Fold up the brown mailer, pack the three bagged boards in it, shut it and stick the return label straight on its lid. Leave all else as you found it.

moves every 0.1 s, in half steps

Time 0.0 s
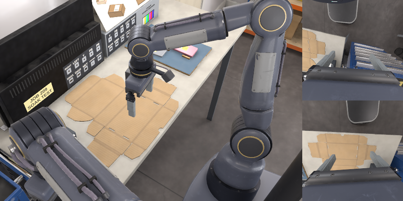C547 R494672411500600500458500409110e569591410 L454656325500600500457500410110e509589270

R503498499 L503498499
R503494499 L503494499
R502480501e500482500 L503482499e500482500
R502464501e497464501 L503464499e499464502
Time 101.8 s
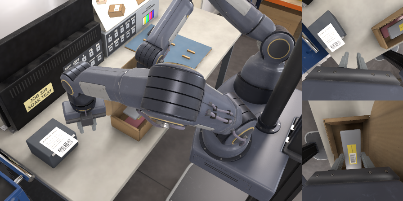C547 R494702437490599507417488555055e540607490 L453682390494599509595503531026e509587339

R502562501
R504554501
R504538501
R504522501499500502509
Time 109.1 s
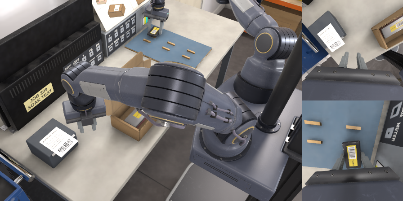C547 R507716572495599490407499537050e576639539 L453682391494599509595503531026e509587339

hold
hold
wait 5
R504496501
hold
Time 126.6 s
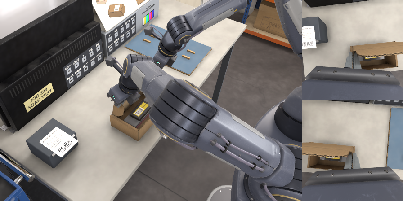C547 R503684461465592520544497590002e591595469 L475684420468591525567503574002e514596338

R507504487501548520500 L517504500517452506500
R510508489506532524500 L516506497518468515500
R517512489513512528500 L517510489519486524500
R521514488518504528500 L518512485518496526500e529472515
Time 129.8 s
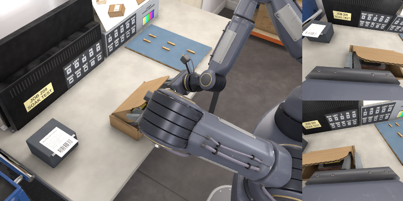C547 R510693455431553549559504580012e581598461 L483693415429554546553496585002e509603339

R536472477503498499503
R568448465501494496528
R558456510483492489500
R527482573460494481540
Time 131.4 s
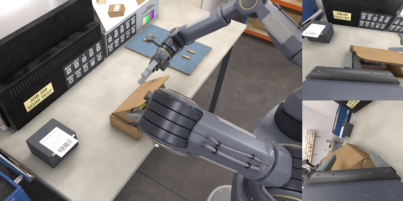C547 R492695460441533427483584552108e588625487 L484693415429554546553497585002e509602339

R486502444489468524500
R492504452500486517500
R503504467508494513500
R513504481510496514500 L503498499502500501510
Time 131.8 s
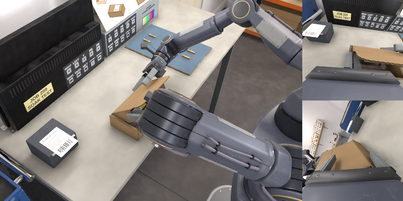C547 R491697451446526420466580549108e583633486 L484693415429554546553496585002e509603339

R512500491507498511500
L500498500
R503498499
L505494498
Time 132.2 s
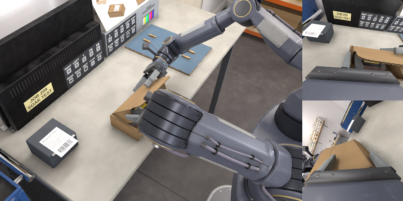C547 R492697451446526420463578551108e585633486 L483693415429553547553496585012e509603338

L533472478496502501500
L562446458491506501504
L558440463480516510500
L535448481467528520500
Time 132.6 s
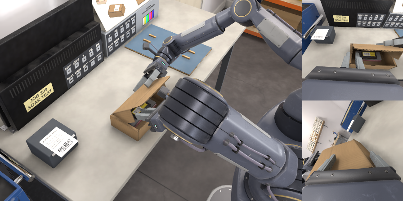C547 R492697451446526420463578551108e585633486 L493683409431555547560508580016e517592334

L518456492462532524500
L515456493460534528504
L518456496460534528500
L521458501462534529500
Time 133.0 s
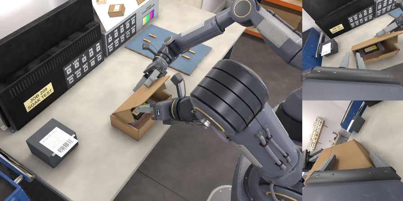C547 R492697451446526420463578551108e585633486 L497673408431554548572542555020e529581332

L523464513463536527500
L524472521463538525504
L525480530463540525500
L526488535466540524500
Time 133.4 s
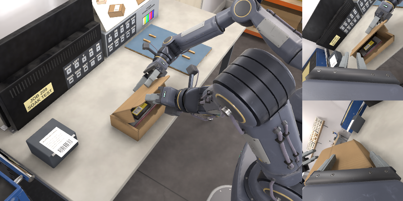C547 R492697451446526420463578551108e585633486 L501669412434555552573564524024e537575332

L526494539467542522500
L524500540467542522505
L525504543467544522500
L524504545467544520500
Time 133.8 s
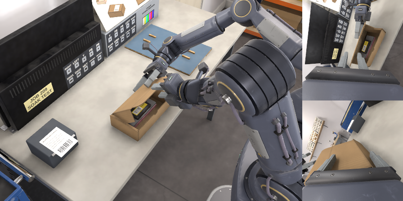C547 R492697451445526420463578551108e585633486 L506669421442558558562577484029e539575337

L528504546474546514500
L530504547483546507503
L525504537501534485500
L520502526517522466500
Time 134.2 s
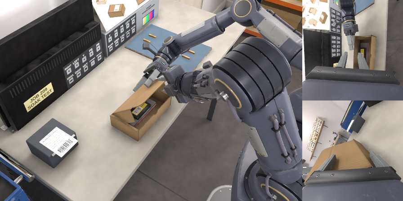C547 R492697451445526420463578551108e585633486 L512670432464564568553574458032e538575338

L513500511515510469500
hold
hold
hold
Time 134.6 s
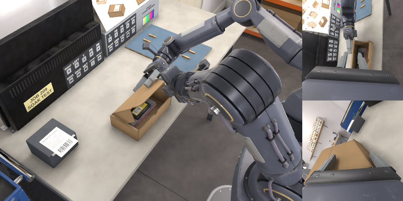C547 R492697451445526420463578551108e585633486 L513670433472564572559570460032e534578334

L495514515501500498500
L489532530499500497497
L487538538
L489532536
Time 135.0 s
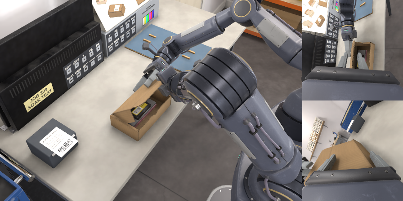C547 R492697451445526420463578551108e585633486 L511676439473565571560569460029e528582341

L494518521
hold
hold
L503498499500500500497
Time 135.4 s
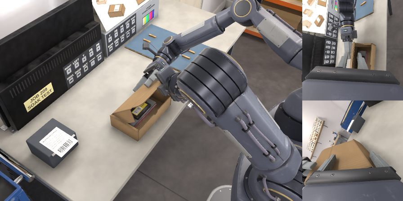C547 R492697451445526420463578551108e585633486 L510678441473565571560570460026e525584344

hold
L501500498500500500497
hold
L503498499500500500497
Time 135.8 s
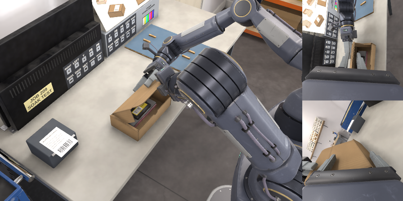C547 R492697451445526420463578551108e585633486 L510678441473565571560569460020e525584344

L503498499
L501498498502500501497
hold
L503500499500500500497
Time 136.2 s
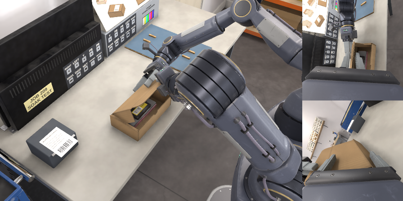C547 R492697451445526420463578551108e585633486 L510678441473564572560570460014e525585343

hold
L503498499500500500497
hold
L501498498500500500497
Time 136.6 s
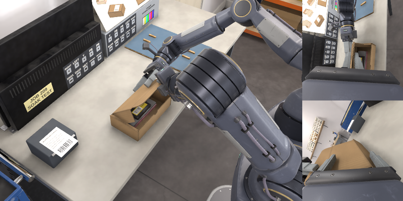C547 R492697451445526420463578551108e585633486 L510678441473564571560570460006e525585344

hold
L502498501500500500497
hold
hold
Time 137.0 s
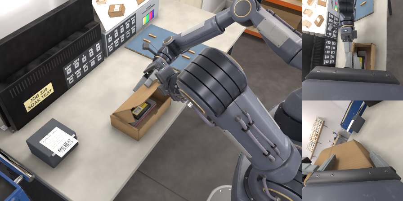C547 R492697451445526420463578551108e585633486 L510678441473565571560570460002e525584344

hold
R499498502498502495500 L502508494515500524500
R499496504494504492500 L505514493530500547500
R497496501494502492500 L504512495539500557500
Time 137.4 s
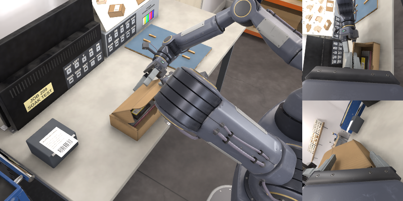C547 R491696452445526421467580549108e584633486 L511680440461547579542586470002e516593342

L503510499542500560500
L502510501542500560500
L502512501542500560500
L501514503542500560500
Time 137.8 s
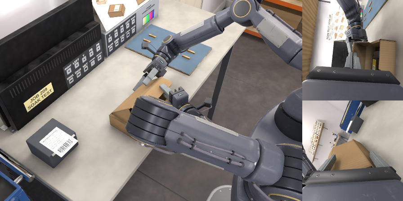C547 R491696452445526421468581549108e584633486 L511683440451502587501600499002e501621352

L499516502544500562500
L497516503542500562500
Re496504499 L497514503539500557518e500608530
L499510502525498537500e500574511
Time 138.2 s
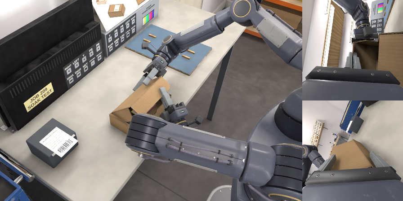C547 R491696452445526421468581549108e584633486 L511686441460457581461588528002e499647362

R504498495 Le500532500
hold
L501500498500500500500
hold
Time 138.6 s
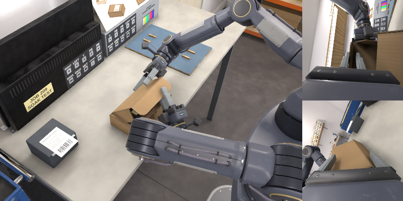C547 R491696452445526420467581549108e584632486 L511686441461454580458586529020e499651362

R503500499500500500500 L500502500499500497507
R503500497501500503500 L496514501486500480500
R505500498503498503500 L492528504471500458505
R505500498503498503500 L495528502463498444500
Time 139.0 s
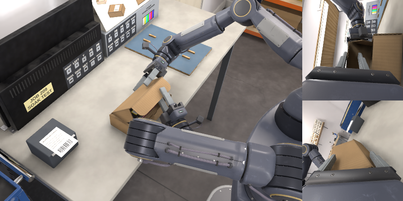C547 R491696452445526421465579550108e584632486 L510690441454474585477596516034e498648359

L498520499461500442500
R506500496499498502500 L501516498460500441500
R506502496501498503500 L501514498458500440500
R506502496501498503500 L503510497458500438500
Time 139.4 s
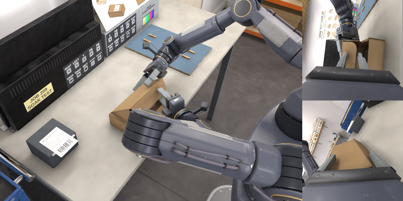C547 R492697452445526421463577551108e585633487 L510693441453520586519597487033e498630351

R506502496502498501500 L506506494458500438509
R506502496502498501500 L510506491456500438500
R506502496503498503500 L514508490460500441517
R508504494506496508500 L513514492472498454500
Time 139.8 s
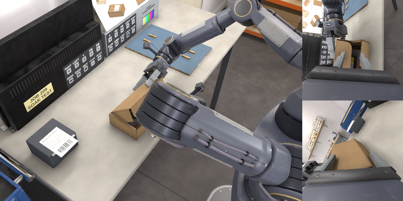C547 R492697451444526421460575552108e585633487 L513695439471561573556573461049e507605345

R511506493509494512500 L511520493486498474500
R513510492512492515500 L508530494
R513510492513492517500 L505534498498500499500
R513512492513492517500 L503534497501500504500
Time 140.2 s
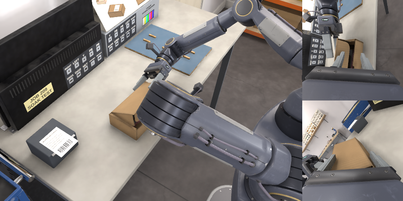C547 R494698451445526421450565556108e586634488 L515700438474566571561568459050e508605346

R513512492511492517500 L503532497504500508500
R513512494511492517500 L503530497
R513510494514492515500 L505526498
R513510494512494515500 L508518494
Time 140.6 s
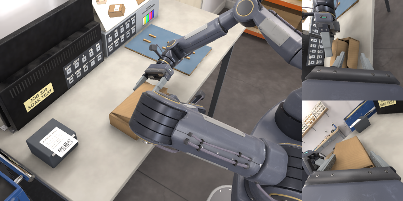C547 R496700450445526421438550560108e588635489 L517706437472563572558571460050e504613347

R512510496510494512500 L511512493
R510508495507494509500 L516506491
R508506496504496506500 L517498487
R507504498503498503500 L514494490
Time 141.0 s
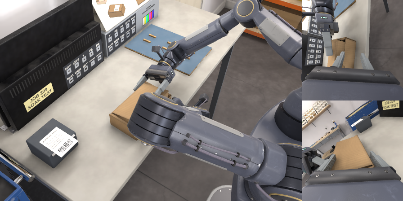C547 R497702450445525420433543560108e589636490 L520707434472564572558571460050e503615348

R505502498 L506496496
hold
L503500499
R503502499 L503496497501500503486
R504504499506498506500 L507472481507498511500
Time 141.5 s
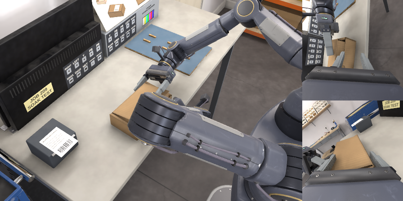C547 R497702449445526420433543560108e589636490 L520707434472563572558571460050e503614348

R507508498510496514500 L507444462513494524500
R510510497513494517500 L493426455521492537500
R509512499513494517500 L471420456526492547500
R506512500513494517500 L444434450525492543500e500500451
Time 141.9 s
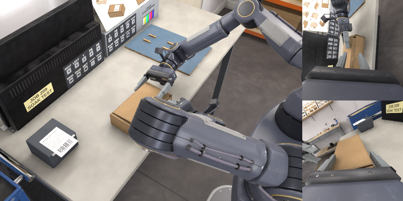C547 R498704449445526420426531560108e590638491 L518693426455544578540588473036e503612342

R506512500513494517500 L421450442521492535500
R504510499513494517500 L407472439515494524500
R504508499512496515500 L399488438508496518500
R504508499507498509500 L397498438506498513500
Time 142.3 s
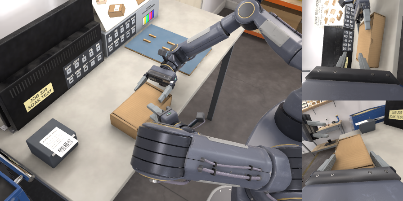C547 R499705449445525420421517559108e591640492 L499686413445525580522596486036e505611325

R506508502 L395498437507498511500
R502492507506498502500 L396498435506498513500
R501468515506498502460 L398496436506498513497
R506434525503500503460 L405494434506498508500
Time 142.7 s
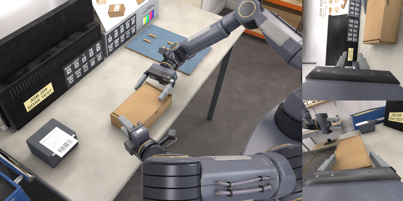C547 R499702451446526420421516559108e592637492 L476686400442516580514599490036e509611309

R514416533504500501460 L408494431504498506492
R509432522518498492500 L409494427e515500471
R498464506534494482460 L409494423499500502496e513498477
R490488492542494477460 L411494423e507506481
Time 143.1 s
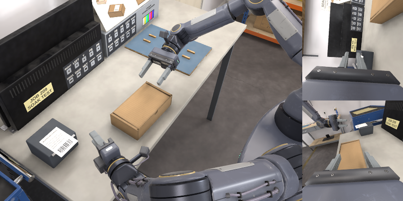C547 R500689455449539423421513559068e593621489 L455685385442513580511599492024e513611302

R487494493547494476460 L414496425e504510484
R488496492549494475471 L447496451
R486498491549494475473 L483496483
R484496490549494475500
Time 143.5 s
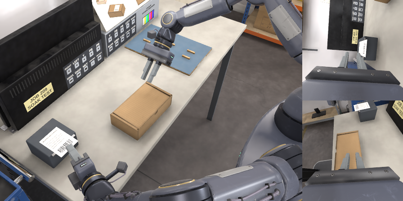C547 R497689453462572441420506559012e585606474 L443684374442513580511599492024e513612300

R483496489549494475488
R484494490547494474500
R486494491545494476500
R491494495531496485500
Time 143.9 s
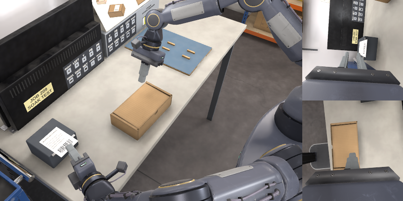C547 R493688451479592466418502557000e574601454 L443684374441513580511599492024e513612300

hold
hold
hold
hold
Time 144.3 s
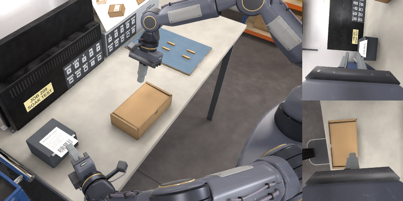C547 R492687451483595475417500556000e573600451 L443684374441513580511599492024e513612300

hold
L503524514503498503500
L503552527504496506497
L499562533506496508500
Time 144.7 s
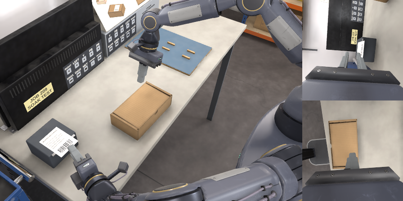C547 R492687451483595474417500556000e573600451 L443690377440511579509599494024e510618300

L492556535506496508500
L475540540
L461522539500500500479
L472508524
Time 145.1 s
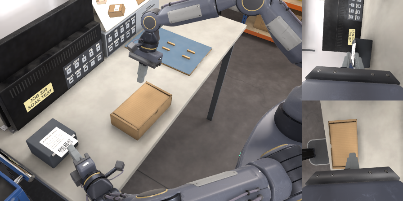C547 R492687451483595474417500556000e573600451 L439699384439506579506600497014e504631305

L488500509
hold
hold
hold
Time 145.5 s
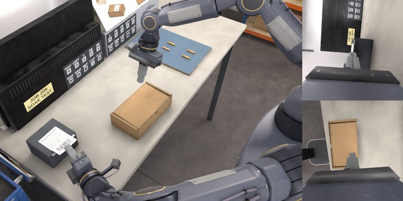C547 R492687451483595474417500556000e573600451 L436700386439507579506600496000e503632306

hold
R495514490 L510488497
R488528479 L519476494
R492520482 L547460500
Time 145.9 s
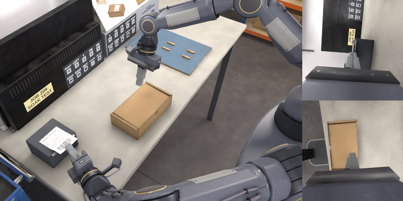C547 R490691449483595474417501556000e571602450 L437698385439507579507600496000e504629305

R498504493 L568450512501500503500
L583464534
L584486551501500503500
L586498563503500503500
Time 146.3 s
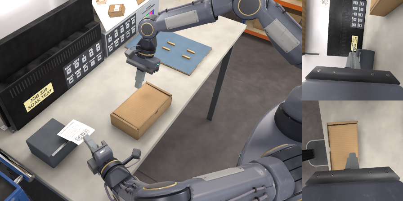C547 R490691448483595474417500556000e571603450 L451691390439506579506600497000e506623304

L585500564
L586500563501500503500
L588500563501502504500
L584502562
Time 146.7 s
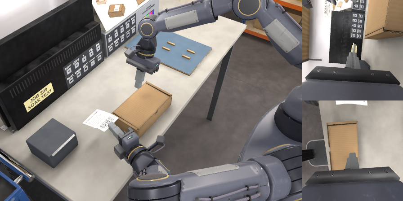C547 R490691448483595474417500556000e571603450 L471691404438504579503600498000e503627310

L585502564503502503500
L586500563503500503500
L584500562
L580504567501500503500
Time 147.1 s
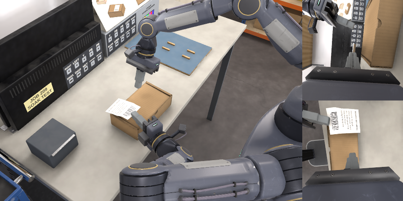C547 R490691448483595474417500556000e571603450 L489692418439501579501600499000e498637322

L574508571
L562514577
L546518578
L526512552
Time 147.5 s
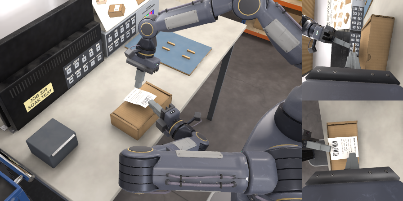C547 R490691448483595474417500556000e571603450 L502695434439500579500600500000e496650341

L510502519
hold
hold
L501500498
